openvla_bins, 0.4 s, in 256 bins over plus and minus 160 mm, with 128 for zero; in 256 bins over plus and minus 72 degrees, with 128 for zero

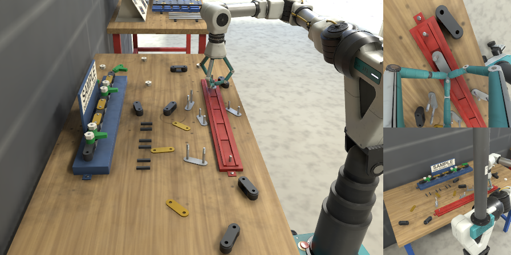R 86 -151 1448, -3 84 54, 61 44 -66, 3, tips 0 -7 167, 8 4 167, -7 4 167. Base. Camera 666, 3 -85 -53

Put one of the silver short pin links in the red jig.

126 133 134 127 128 129 0 128 128 128 128 128 128 128 128 128 128 128 128
